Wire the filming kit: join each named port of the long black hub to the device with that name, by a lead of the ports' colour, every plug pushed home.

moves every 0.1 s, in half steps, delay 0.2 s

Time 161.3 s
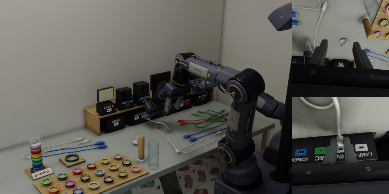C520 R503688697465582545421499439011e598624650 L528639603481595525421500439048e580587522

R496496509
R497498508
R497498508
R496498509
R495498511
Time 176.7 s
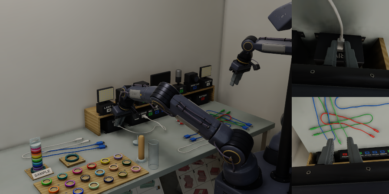C520 R614639691481595525421500439024e694582639 L465688673470588538421500439012e520618584

hold
hold
L504498498
L510492490
L516482480498500499500
L527468465497504498500
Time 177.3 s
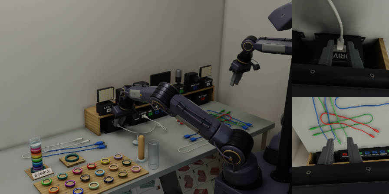C520 R614639691481595525421500439024e694582639 L466687673470588538421499439025e520617584

L537460453495510497507
L548462438490520493500
L559468429485532490500
L565482423477546487500
L564496425471554485500
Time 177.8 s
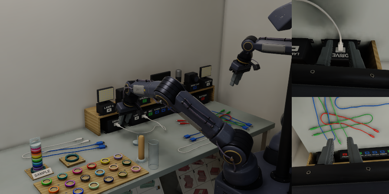C520 R614639691481595524421500439024e694582639 L476679659479592535413499450032e524607571

L559502429469554488500
L554504435471550492500e499498480
L543506452479538495500
L526508469488524496500
L513506485494512498500
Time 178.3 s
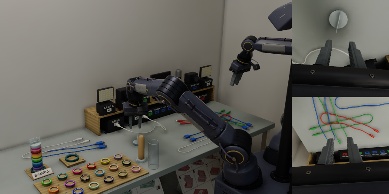C520 R614639691481595525421500439024e694582639 L490679642499599517400500491032e525605564

hold
hold
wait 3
L503500499
hold
L502498501
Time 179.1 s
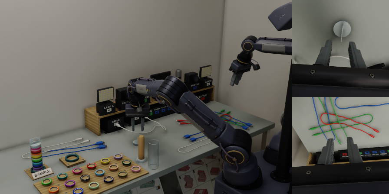C520 R614639691481595525421500439024e694582639 L492680641500599514400501497032e525605564

hold
L503498499
hold
L500510500
L496524502499500502500
L496542502
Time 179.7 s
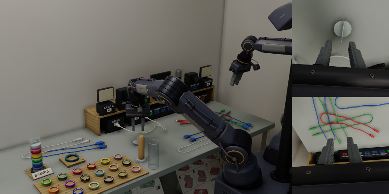C520 R614639691481595525421500439024e694582639 L492680641500599514400501497032e525605564

L498552503500500500497
L500550500500500500500
L501542498
L503522499
L501508498500500500497
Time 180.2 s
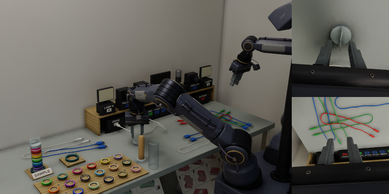C520 R614639691481595525421500439024e694582639 L491692642500599513400500497032e522609566

hold
L501498498502500501497
hold
L501498498500500500497
hold
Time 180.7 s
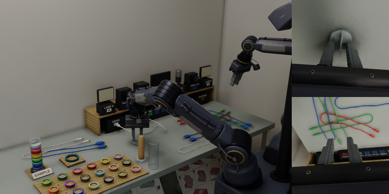C520 R614639691481595525421500439024e694582639 L491694642500599514400500497023e521610566

L503498499500500500497
hold
L500498500500500500497
L500498500
L501498498500500500497
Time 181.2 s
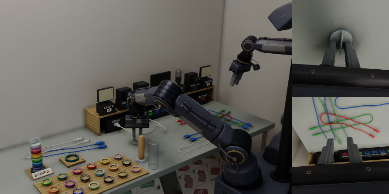C520 R614639691481595525421500439024e694582639 L491694642500599514400500497014e521610566

hold
L501498498499500502497
hold
L503498499500500500497
hold
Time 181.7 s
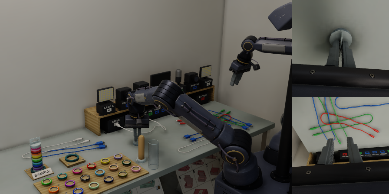C520 R614639691481595525421500439024e694582639 L491694641499599513400500497005e521610566

hold
hold
hold
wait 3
L500484500
L504468498
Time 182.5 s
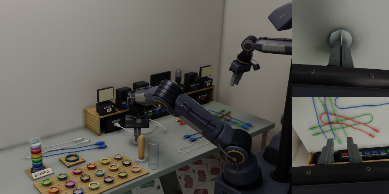C520 R614639691481595525421500439024e694582639 L491694642500599513400500497001e521610566

L520452485
L543448466500502500500
L566462443500504500500
L584486432500506500500e556450437
L595498422500506500500
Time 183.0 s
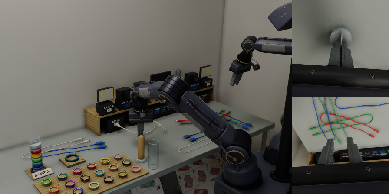C520 R614639691481595525421500439024e694582639 L499684635499599513400500498001e529601559

L595500422500506500500
L596498421
L594502424499504497500
L579516435499506497500
L561530450
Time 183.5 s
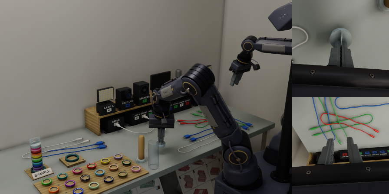C520 R614639691481595524421500439024e694582639 L523684615500599514400499503001e551587545

L535540471500502500500
L514540487
L501530498
L502520501
hold
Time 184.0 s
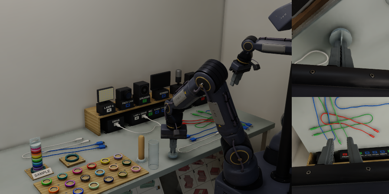C520 R614639691481595525421500439024e694582639 L531693608500599514400500505001e554586545

L501502498
hold
hold
L501498498
hold
hold
hold
L500500500500500500523
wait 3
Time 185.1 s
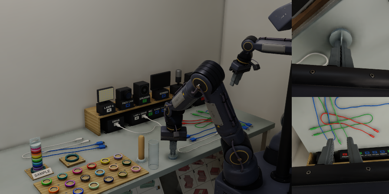C520 R614639691481595525421500439024e694582639 L531694609501599514400500505001e553586545

L501498498
hold
hold
hold
L501494498
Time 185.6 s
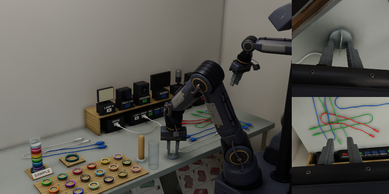C520 R614639691481595525421500439024e694582639 L531694609501599514400500505024e553586545

L501482498
L501464498
L502444501
L502424504500496500500
L504414515503486499500
L507406529507474500500
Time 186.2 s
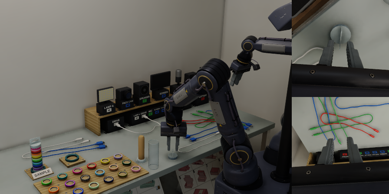C520 R614639691481595525421500439024e694582639 L531685609500599514400500504024e563582543

L509400543512460501500
L511398554513452502500
L512396557512446504500
L512398557512446504515
L509410550512452504500
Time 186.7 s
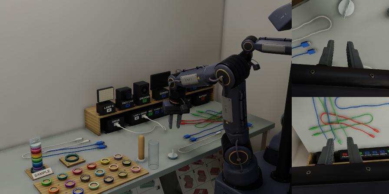C520 R614639691481595525421500439024e694582639 L533660619494598521404500473024e574580542

L508426542509460504500
L507444529507470505500
L503466517503482502500
L503486507
hold
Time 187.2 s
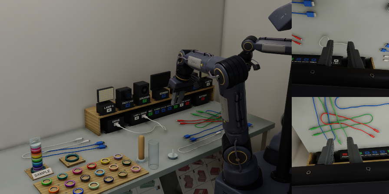C520 R614639691481595525421500439024e694582639 L535640630482595524420499440039e571581542

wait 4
L501498498
hold
L499498497
L501498496
hold
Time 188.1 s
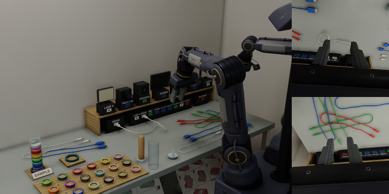C520 R614639691481595525421500439024e694582639 L535639631482595524421500439039e570581542

hold
hold
B500502500
B500508500
B500518500
B500529500
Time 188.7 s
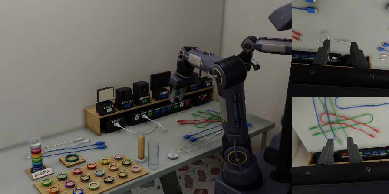C520 R614639691481595524421500439024e693582638 L535639630481595524421500439039e570581541

B499540501
B499549501
B499557501
B500562500
B500566501
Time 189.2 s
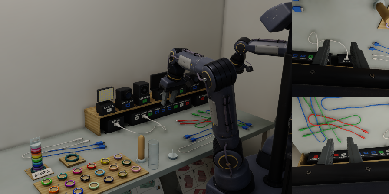C520 R599639679481595524421500439024e676582625 L520639618481595524421500439039e553581528

B499568501
B499570501
B499569501
B499566501
B499560501
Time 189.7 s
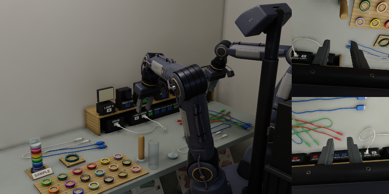C520 R571639657481595524421500439024e648582603 L492639596481595524421500439039e525581505

B500553500
B500545500
B500536500
B499526501
B500515501
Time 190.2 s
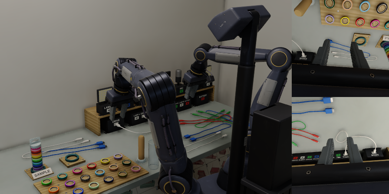C520 R548639639481595524421500439024e627582586 L469639578482595524421500438039e504581489

hold
hold
hold
hold
hold
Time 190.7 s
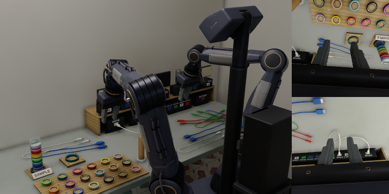C520 R544639636481595524421500438024e624582584 L465639574481595524421500438039e501581486

L497506508502508501500
L494516523503516502500
L487528540507528505500
L481540555511542505500
L475552571514554505500
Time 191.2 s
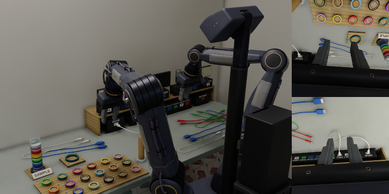C520 R543639636481595524421500438024e624582584 L464641577482595526417500444039e495582487

L473558578515560506500
L469562583517562504500
L469562583518562503500e379572541
L470562582519564501500e376590546
L470562582518564498500e384604551
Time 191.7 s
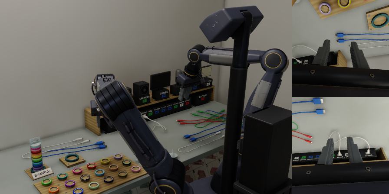C520 R543639636481595524421500438024e624582584 L457656597497590543400500492039e468594496

L470560579517562497500e398616563
L470562582516562494500e410630577
L470560579516562494500e430632590
L470560579515562493500e454630605
L474554569513554492500
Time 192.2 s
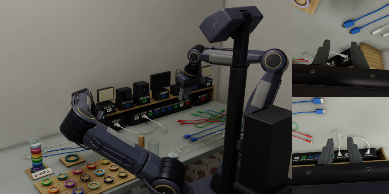C520 R543639636481595524421500438024e624582584 L449673619528582550412501548039e443625515

L478548560510548492500
L482534544508534496500
L490522529505522496500
L494508513503510499500
hold
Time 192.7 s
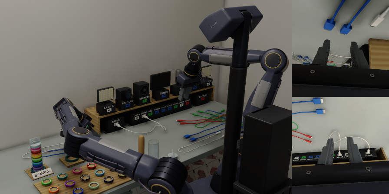C520 R543639636481595524421500438024e624582584 L442685634552575540439500580039e443646540

hold
hold
L507508505500500500500
L513518509
L517532514501500498500
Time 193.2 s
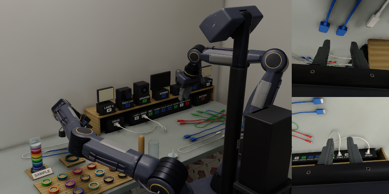C520 R543639636481595524421500438024e624582584 L442686635554575539442500581039e444647542

L517540514
L514540512
L510528507
L506514502
L501504498
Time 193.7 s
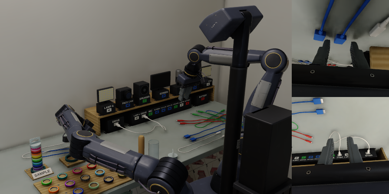C520 R543639636481595524421500438024e624582584 L446695639555574539442500581039e444651544

hold
L499500497500502500461
hold
L501498498500500500500
hold
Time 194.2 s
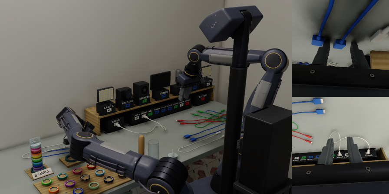C520 R543639636481595524421500438024e624582584 L446696639555574538443500582039e444652544

hold
hold
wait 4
L503484499
L501468498
L501440498500498500500
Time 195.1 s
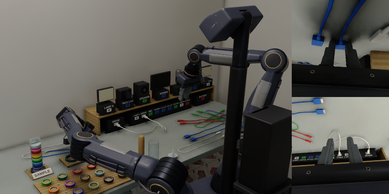C520 R543639636481595524421500438024e624582584 L446696639555574539442500582019e444651544

L507422500500494500500
L529414510500488500500e505456486
L557422520500484500500e504454483
L582438530500482500500e506456487
L599452537500480500500e511458495
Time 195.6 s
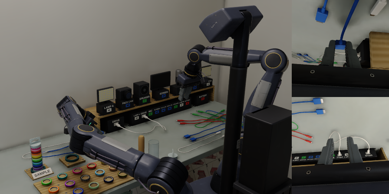C520 R543639636481595524421500438024e624582584 L449680640552574542437500578019e445641542

L604464540500478500500
L601468541503472499500
L590474543503458499500
L572480543500444500500
L549488539500436500500
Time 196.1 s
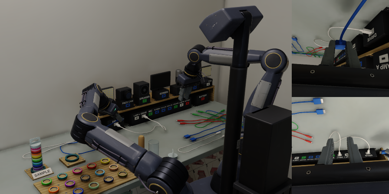C520 R543639636481595524421500438024e624582584 L474669651541574553422500562019e450627542

L534496536500430500500
L522500532500430500500e583422528
L520500531501430498500e595432539
L519500528501432498500e603446547
L519498528500432500500e608464555
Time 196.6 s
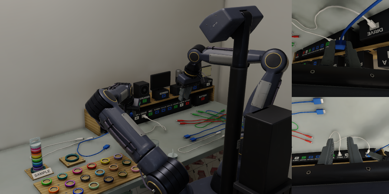C520 R543639636481595524421500438024e624582584 L485667661505574567400500508019e470607548

L518496530500432500500e603486562
L516498533500432500500
L497502547502444501500
L479502556502460501500
L471504548500478500500
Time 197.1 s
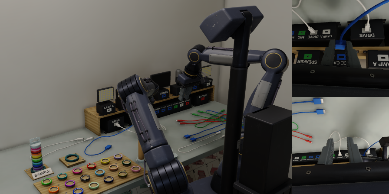C520 R544639636481595524421500438024e624582584 L490667670467574558413500451019e495605563

L477502530
L486498513501498498500
hold
L499498497502500501500
hold
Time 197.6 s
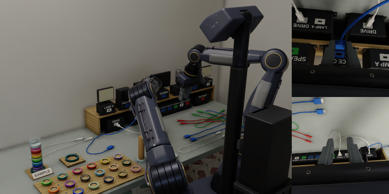C520 R544639636481595524421500438024e624582584 L484668679459574553421500439019e498613571

hold
hold
hold
hold
hold
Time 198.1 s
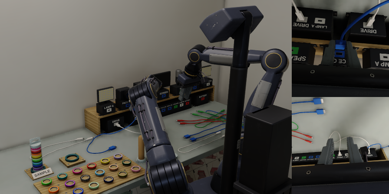C520 R544639636480595524421500438024e624582584 L484668679459574553421500439019e498612571

hold
L498496499
L497492501
L496490502
L495490504
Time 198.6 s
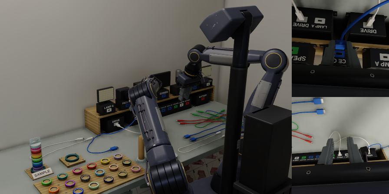C520 R544639636481595524421500438024e624582584 L484668679459574553421500439019e498612571

L495490504
L495492504
L494494505499500502500
L494496505
L494498505
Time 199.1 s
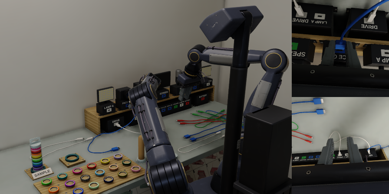C520 R544639636481595524421500438024e624582584 L483666681459574553421500439019e498614573

L493498507
L493498507
L493496507
L490496508
L488498511
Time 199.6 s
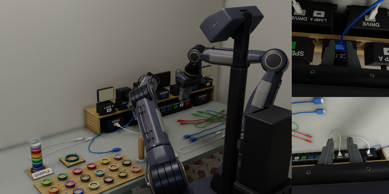C520 R544639636480595524421500438024e624582584 L482666683458574552421499439019e499617574

L485498514
L484498516
L483498517
hold
hold
